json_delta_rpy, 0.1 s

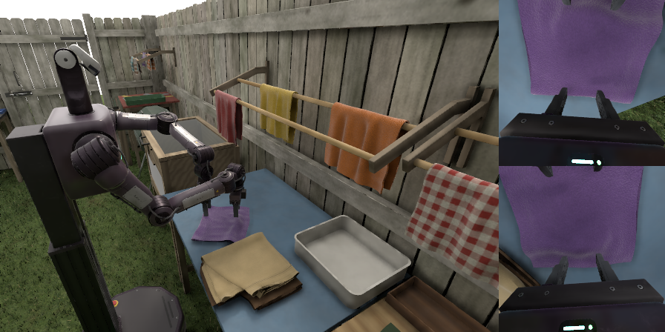R 565 -131 78, -1 0 -100, 54 84 0, 51. L 447 -56 78, 0 0 -100, -54 -84 0, 53. Base. Camera 137 -1054 811, 43 79 -44, 88 -48 -1

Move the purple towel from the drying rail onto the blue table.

{"right": {"position": {"x": -5.7, "y": -4.7, "z": 2.9}, "rotation": {"roll": 0.1, "pitch": -0.4, "yaw": -3.0}}, "left": {"position": {"x": -0.9, "y": 4.1, "z": 2.9}, "rotation": {"roll": 0.0, "pitch": 0.1, "yaw": -3.0}, "grip": 0.46}}
